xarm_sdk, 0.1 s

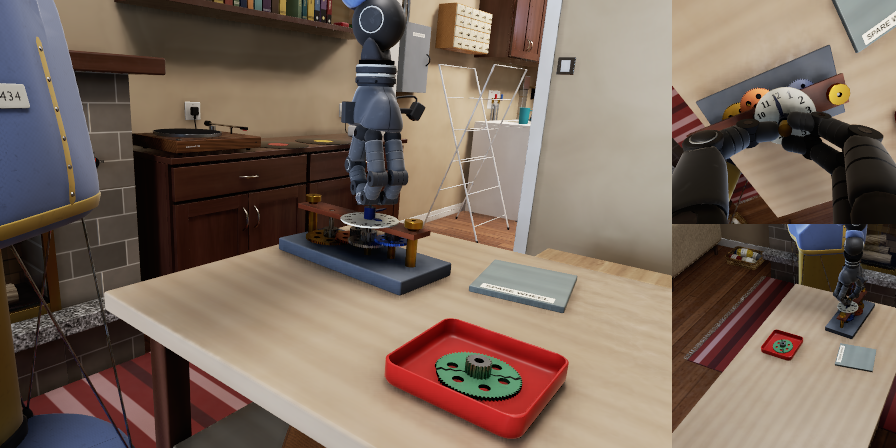R 771 -47 109, 1 0 -100, 50 -87 0, 4, tips 0 -16 159, 15 13 160, -15 8 159. Camera 845 -823 278, -15 95 -26, 98 17 4
arm.set_servo_cartesian([770.9, -47.5, 109.1, 179.8, -0.3, 29.7])
arm.set_gripper_position(23)
arm.move_thumb(0.0, -16.1, 158.9)
arm.move_index(15.2, 12.9, 159.7)
arm.move_middle(-15.2, 8.1, 159.1)

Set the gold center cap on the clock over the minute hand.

arm.set_servo_cartesian([770.5, -48.0, 106.4, 179.8, -0.3, 29.7])
arm.set_gripper_position(0)
arm.move_thumb(0.0, -13.7, 158.1)
arm.move_index(15.2, 8.5, 157.6)
arm.move_middle(-15.2, 8.8, 159.0)
